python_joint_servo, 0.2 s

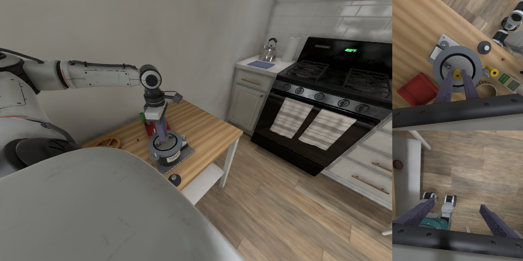R joints 139 52 -103 121 -51 97 -111, 312 -202 355, 0 0 -100, 0 -100 0, 128. L joints 29 101 -35 119 96 -81 -25, 323 454 156, 0 0 -100, -74 -67 0, 25. Torso joints 367. Base. Head 45 42. Camera 129 60 563, 53 52 -67, 71 -71 0
right.servo_j([2.424, 0.903, -1.798, 2.118, -0.894, 1.694, -1.945])
right.gripper.move(0.128)
left.servo_j([0.512, 1.762, -0.613, 2.071, 1.672, -1.410, -0.441])
left.gripper.move(0.025)
torso.move(0.367)
base.move(0.000, 0.000, 0.000)
head.move(0.783, 0.732)

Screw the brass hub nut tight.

right.servo_j([2.424, 0.905, -1.799, 2.118, -0.895, 1.694, -1.947])
left.servo_j([0.518, 1.753, -0.610, 2.072, 1.669, -1.421, -0.897])
left.gripper.move(0.000)
